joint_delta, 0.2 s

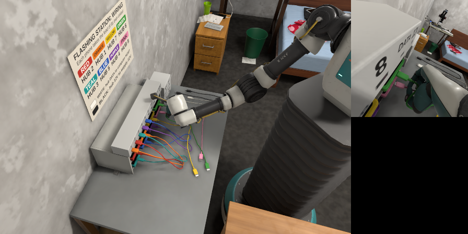R joints 27 13 52 -25 -90 133, 455 -474 826, 23 -16 -96, -67 -74 -4, 0, tips 17 39 107, 19 51 108, 7 45 63, -10 43 56, -22 42 51. Torso joints 438. Base. Camera 811 270 1768, -31 -57 -76, -88 47 0

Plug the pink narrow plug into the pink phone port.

R519502482496510500500t503519486i505481484m500500501r500500500l500500500 B500500500
